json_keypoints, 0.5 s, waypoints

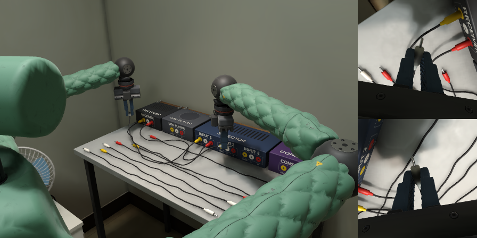R 783 190 877, -1 0 -100, -63 -77 1, 11. L 706 693 877, 0 0 -100, 83 -56 0, 11. Base. Camera 17 -521 1431, 57 72 -40, 77 -64 -5
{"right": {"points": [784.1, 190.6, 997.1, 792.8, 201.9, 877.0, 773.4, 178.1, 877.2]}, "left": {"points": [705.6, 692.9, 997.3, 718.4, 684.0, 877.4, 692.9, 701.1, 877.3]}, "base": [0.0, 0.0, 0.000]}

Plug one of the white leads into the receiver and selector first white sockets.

{"right": {"points": [788.7, 313.5, 975.0, 789.6, 323.4, 855.0, 787.8, 303.5, 855.0]}, "left": {"points": [733.6, 680.6, 975.4, 737.1, 671.0, 855.5, 729.6, 689.6, 855.4]}}
